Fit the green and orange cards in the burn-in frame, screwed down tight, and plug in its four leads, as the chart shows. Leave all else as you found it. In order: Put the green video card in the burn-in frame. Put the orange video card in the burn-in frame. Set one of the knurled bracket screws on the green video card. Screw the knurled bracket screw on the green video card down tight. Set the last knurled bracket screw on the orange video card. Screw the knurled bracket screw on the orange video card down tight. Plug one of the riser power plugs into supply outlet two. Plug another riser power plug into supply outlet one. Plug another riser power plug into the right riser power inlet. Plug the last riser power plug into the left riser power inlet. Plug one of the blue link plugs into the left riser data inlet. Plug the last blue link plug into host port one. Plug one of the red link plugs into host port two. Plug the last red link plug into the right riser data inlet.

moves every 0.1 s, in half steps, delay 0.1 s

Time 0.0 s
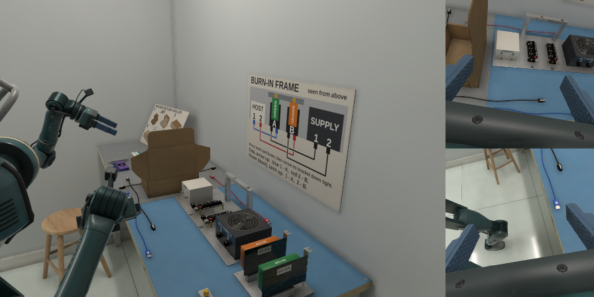C518 R425606429470560574591495541110e420624336 L397575543582551526530500405110e313607554

hold
R500494500 L500494500
R500482500e500482500 L500480500e500480500
R500464500e500464500 L500464500e500464500
R500454500e502454500 L500454500e500454500
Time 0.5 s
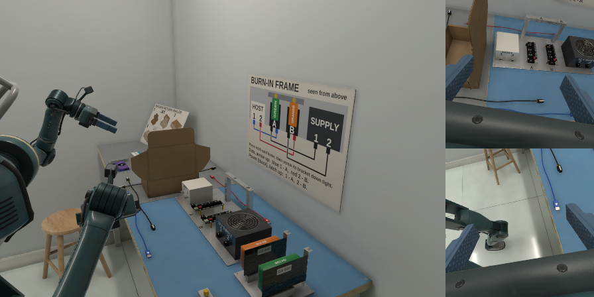C518 R425602429470560574591495541110e420620337 L397571544582551526530500405110e313603554

R500450500e504454502 L500452500e500450502
R500456500e502458502 L500456500e500454502
R500464500e498464500 L500464500e500466498
R500478500e494472497 L500478500e500480496
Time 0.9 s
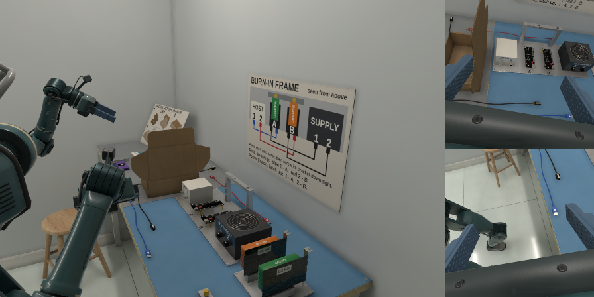C518 R425592429470560574591495541110e420610337 L397561544582551526530500405110e313593555

hold
hold
hold
hold
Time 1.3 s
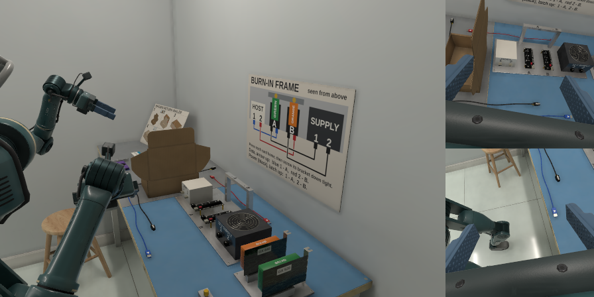C518 R425591429470560574591495541110e420609336 L397561543582551526530500405110e313592554

hold
R500500500 B502501502
B509505506
B519510513
B530515521
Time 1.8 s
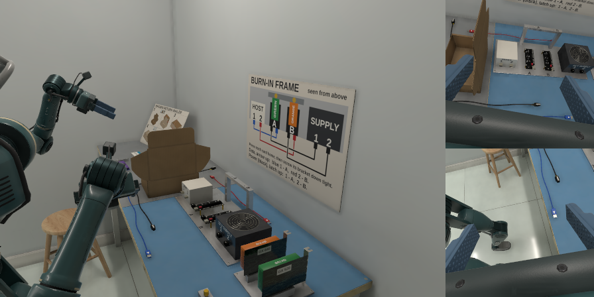C518 R427591431469560574591495542110e425609341 L397560546582551527531500405110e313592557

B539519527
B546524532
B551527536
B555529539
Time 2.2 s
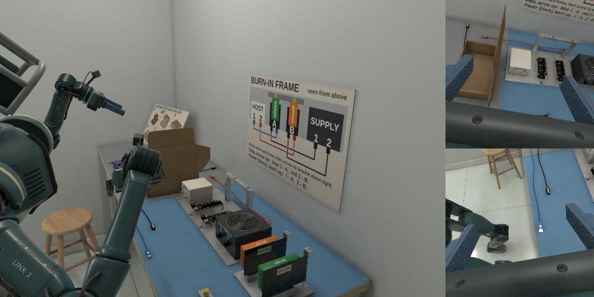C518 R440591453463560571587495550110e447609365 L400560565579551534540500408110e316592569

B557530540
B558531541
B557531540
B552528537
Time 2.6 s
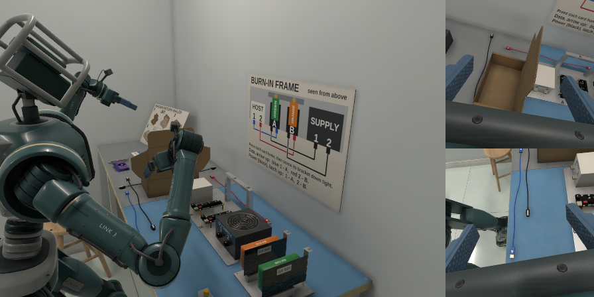C518 R456591487454560566580495560110e474609400 L403560593574551544551500414110e318592587

B547525534
B541521530
B535518524
B526513518
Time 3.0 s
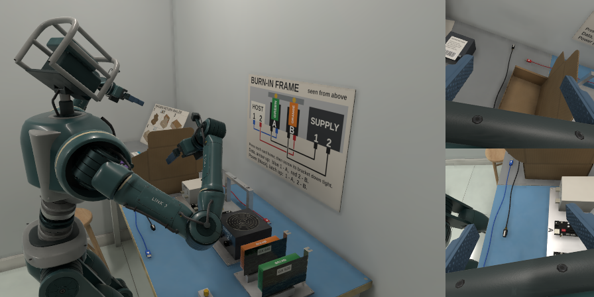C518 R465591515448560561573495568110e490609428 L401560615570551551559500419110e318592599

B515508511
hold
hold
hold
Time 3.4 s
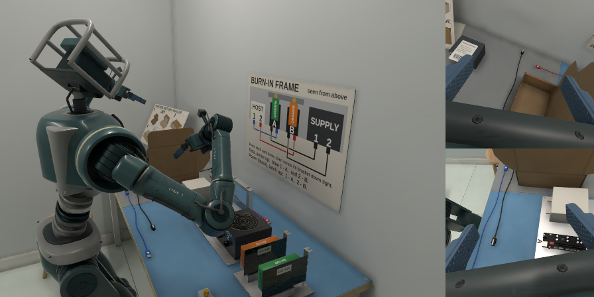C518 R467591523446560559572495570110e493609434 L401561621568551552561500421110e318592602

hold
hold
hold
hold
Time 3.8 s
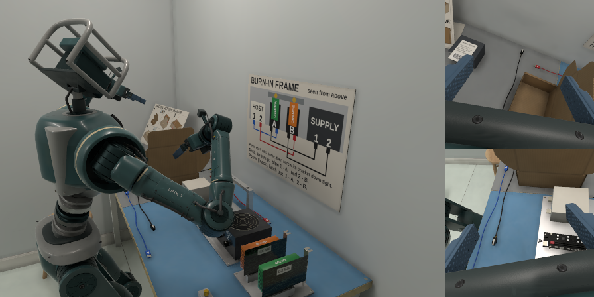C518 R467591522447560560572495570110e493609434 L401560621568551552561500421110e318592602

R511504489500508500460
R521510476498516500460
R532516458496524500460
R543522447496532498460
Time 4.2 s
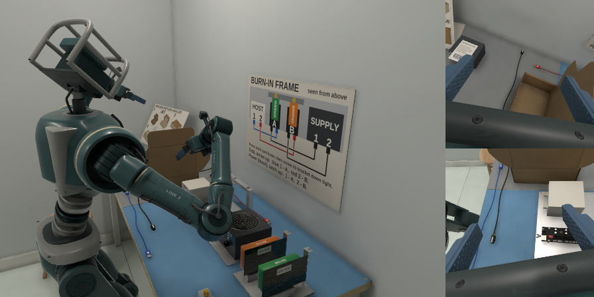C518 R471593517453561564579496561092e491609425 L401560621568551552561500421110e318592602

R546524445496534498468
R548524442496534500500
R548524442494536501500
R548524442494536499500e450474413
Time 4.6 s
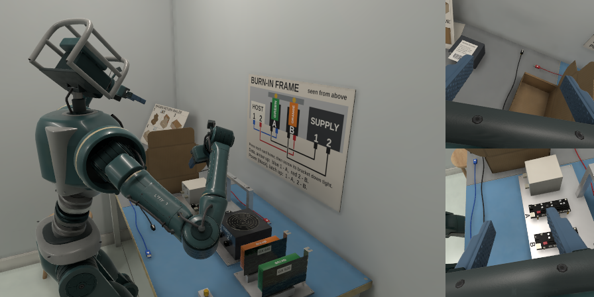C518 R482598505472563572592497538060e482604403 L401560621568551552561500421110e318592602

R548524442496534498500e446482427
R548524442496534498500e443498442
R548524442494534501500e445522460
R548526440494534501500
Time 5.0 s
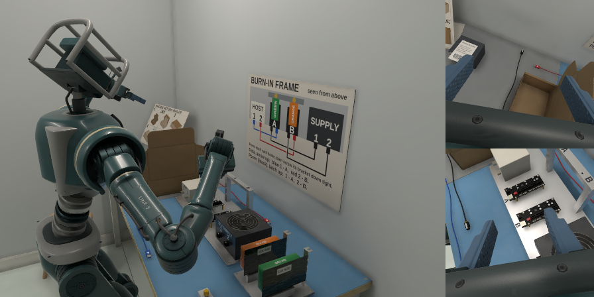C518 R492603492492566575599498513060e470604391 L401560621568551552561500421110e318592602

R548526440494536499500
R548526438494536501500
R548526438494536501500
R548526438494536501500
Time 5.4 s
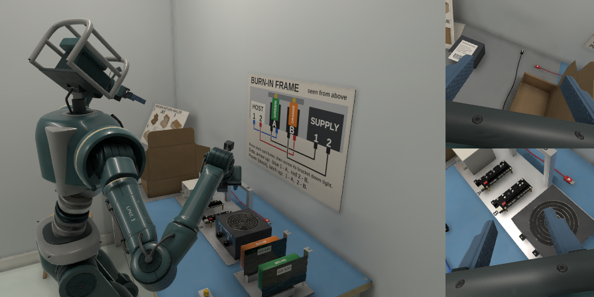C518 R502609479512568572599497486060e459613388 L401560621568551552561500421110e318592602

R548524438496536502500
R547526436496536504500
R548526438496536504500
R548526438496536502500
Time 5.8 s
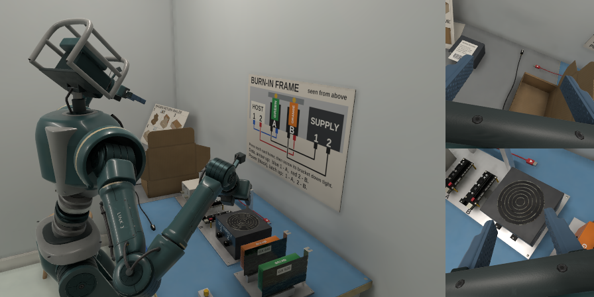C518 R513614465529570565592499460060e451618388 L401560621568551552561500421110e318592602

R547524436496536502500
R547524435496536504500
R545524437496534504500
R545524437494534503500
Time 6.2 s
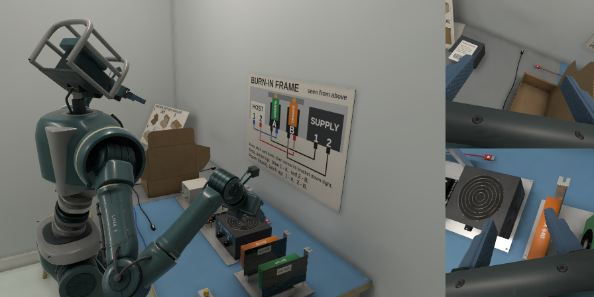C518 R523619451542573554578501438060e446620387 L401560621568551552561500421110e318592602

R545524437496536502500
R543524437496536502500
R543524437496536504500
R543522437496534504500
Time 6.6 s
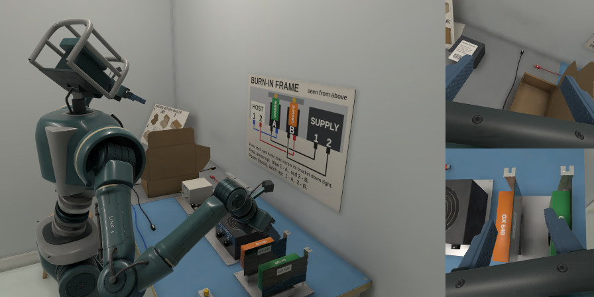C518 R533625437553575539559501419060e444621387 L401560621568551552561500421110e318592602

R535518450496528502500
R524512465498520500500
R512506481498510500500
hold
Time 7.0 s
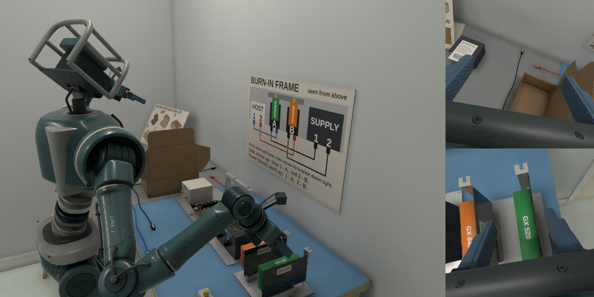C518 R538627428557577530546500411060e445620387 L401560621568551552561500421110e318592602

hold
hold
R507526505500502500500
R515552506500504500490
R513562505
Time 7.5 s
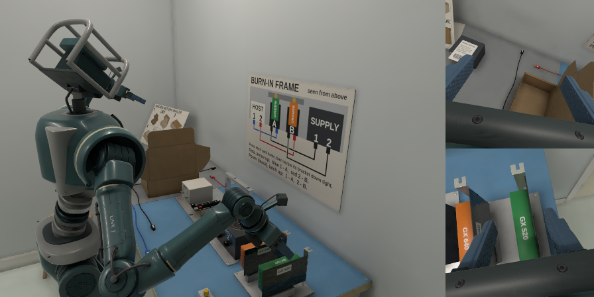C518 R539631429557577529545500410060e444622388 L401560621568551552561500421110e318592602

R508556503
R504546502
R502534502
R500520502
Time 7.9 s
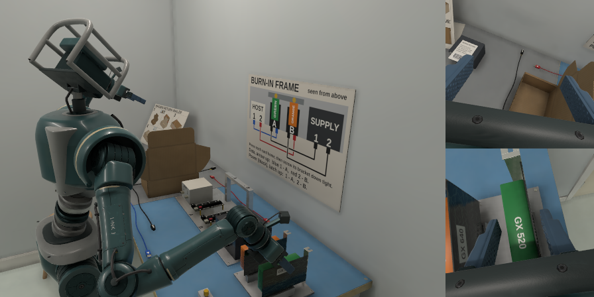C518 R541643429558577528544500410050e442624390 L401560621568551552561500421110e318592602

hold
hold
R500500500500500500460
R500500500500500500460
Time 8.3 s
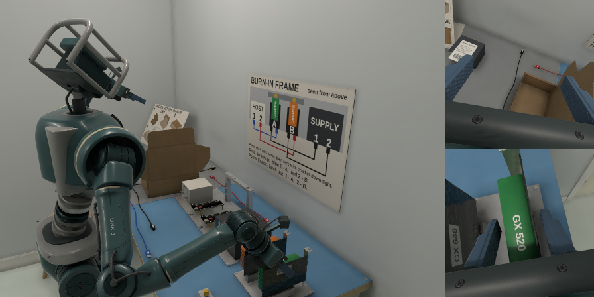C518 R541644430558577528544500410050e442625390 L401560621568551552561500421110e318592602

R500500500500500500460
R500500500500500500463
R498500500
hold
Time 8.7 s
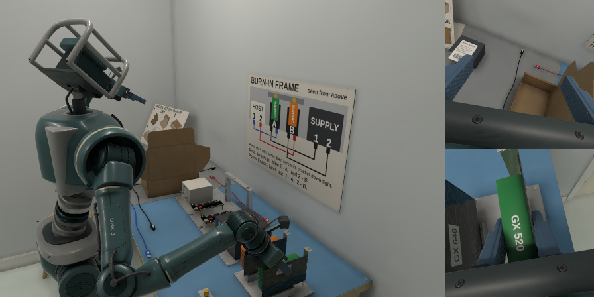C518 R541644430558577528544500410030e442625390 L401560621568551552561500421110e318592602

hold
hold
R500500500e499508508
Re500522520
Re501530530
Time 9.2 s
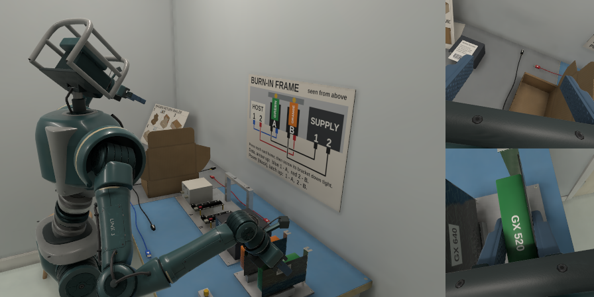C518 R541644429558577528544500410030e442627392 L401560621568551552561500421110e318592602

R500496500e501526530
R500490500e504512516
R500472500
R500444502
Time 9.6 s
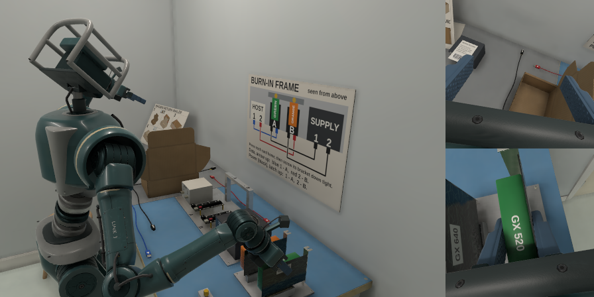C518 R541642429558577528544500410030e443630396 L401560621568551552561500421110e318592602

R498418502
R497402506
R496398515
R492396521
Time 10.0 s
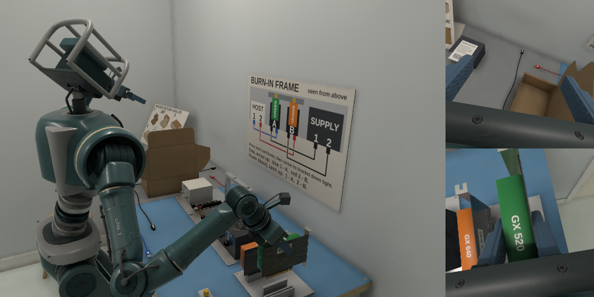C518 R540620432558577528544500410030e451623392 L401560621568551553561500421110e318592602

R487400530
R479412547
R471430566
R462460581
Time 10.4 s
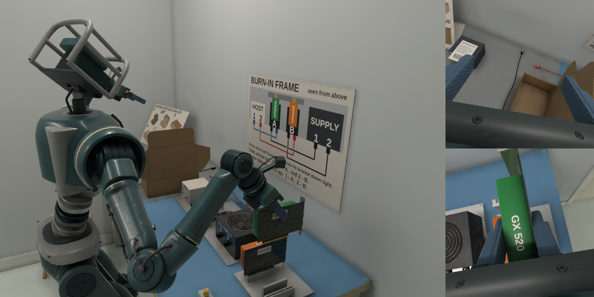C518 R536604441558577528544500410030e462613390 L401560621568551553561500421110e318592602

R458484591
R456494597
R456498597e543450503
R459498589e546454513
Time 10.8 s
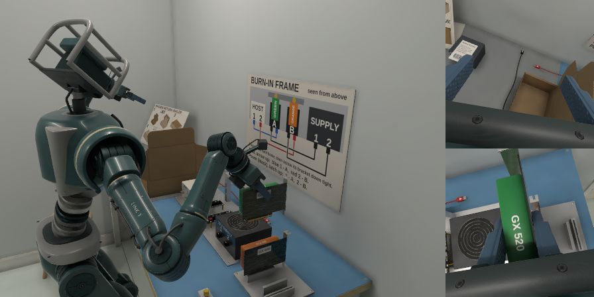C518 R527602462558577528544500410030e471603390 L401560621568551553561500421110e318592602

R463498583e548454517
R466498576e551456529
R467500570e549480541
R467500570e550516569
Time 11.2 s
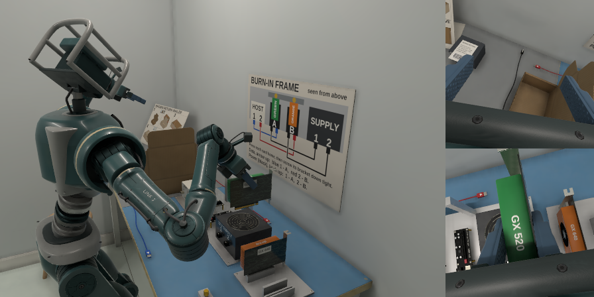C518 R519602478558577528544500410030e481595397 L401560621568551553561500421110e318592602

R464498580e556524592
R460498593e560508604
R454496600e558488608
R453498600e550478607
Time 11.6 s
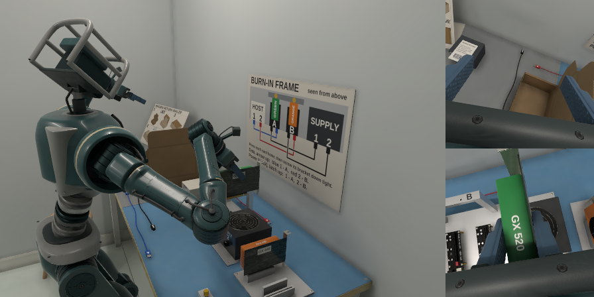C518 R510602497557577528544500410030e494597418 L401560621568551553561500421110e318592602

R456506595e537474603
R456516593e528470595
R458530591e519470586
R459542587e513468581
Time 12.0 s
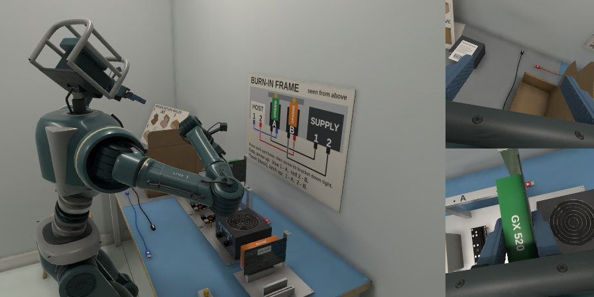C518 R501606518557577528544500410030e501591440 L401560621568551553561500421110e318592602

R461552583500500498500e510468575
R462554579e502468578
R460556579e497470581
R462556579502498502500e487490582
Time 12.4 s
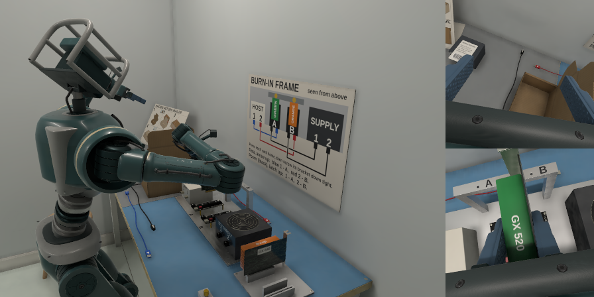C518 R493618536559576528543499410030e501584458 L401560621568551553561500421110e318592602

R470558574e480518573
R475562565e476532561
R487554544e482528538
R498540520e491520513
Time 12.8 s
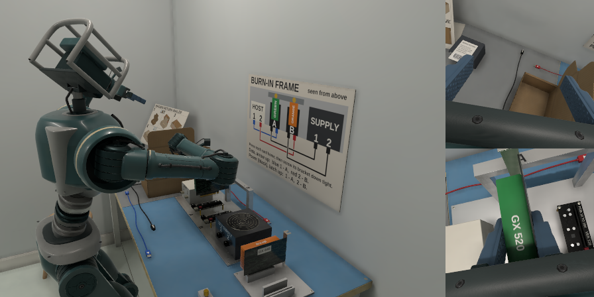C518 R488630549558576528544500410030e497589471 L401560621568551552561500421110e318592602

R503520506
R500508500
hold
hold
